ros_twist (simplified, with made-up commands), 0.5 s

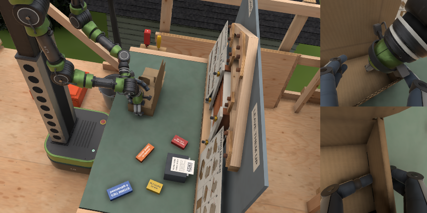R 520 -153 24, 26 -31 -92, -12 -95 28, 3, tips 0 -9 123, 12 12 127, -12 11 127. L 488 -82 105, 72 -48 -50, -53 -85 4, 120, tips 0 69 145, 12 -68 147, -12 -68 147. Base. Camera 703 -1162 1472, -5 60 -80, 98 16 6

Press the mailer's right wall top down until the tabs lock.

right_twist: {linear: {x: -0.001, y: 0.001, z: 0.001}, angular: {x: 0.00, y: 0.00, z: 0.00}}
right_gripper: {position: 0.000}
right_thumb: {thumb_x: 0.000, thumb_y: 0.000, thumb_z: 0.000}
right_index: {index_x: 0.000, index_y: 0.000, index_z: 0.000}
right_middle: {middle_x: 0.000, middle_y: 0.000, middle_z: 0.000}
left_twist: {linear: {x: 0.003, y: 0.009, z: -0.048}, angular: {x: -0.04, y: 0.02, z: 0.00}}
left_gripper: {position: 0.111}
left_thumb: {thumb_x: 0.000, thumb_y: -0.003, thumb_z: 0.001}
left_index: {index_x: 0.000, index_y: 0.000, index_z: 0.000}
left_middle: {middle_x: 0.000, middle_y: 0.000, middle_z: 0.000}
cmd_vel: {linear: {x: 0.000, y: 0.000}, angular: {z: 0.000}}
